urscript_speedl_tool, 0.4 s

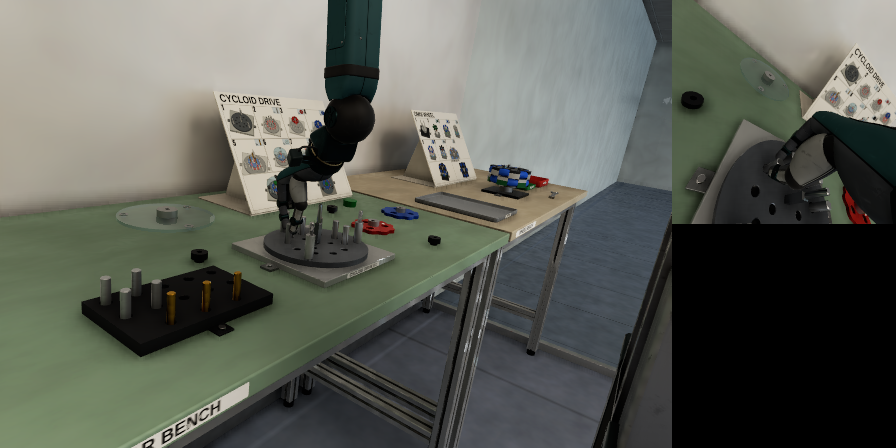R -57 239 807, -2 100 3, -58 -4 81, 4, tips 15 33 124, 16 58 126, 6 45 63. Base. Camera 297, 3 27 96, 99 -12 0

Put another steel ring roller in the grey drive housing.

speedl(in_tool([0.045, -0.013, -0.050, 0.00, 0.00, -0.11]), a=5)
rq_move(229)
set_thumb([0.000, -0.010, 0.001])
set_index([-0.002, 0.011, -0.001])
set_middle([0.000, 0.000, 0.003])
set_base([0.000, 0.000, 0.000])
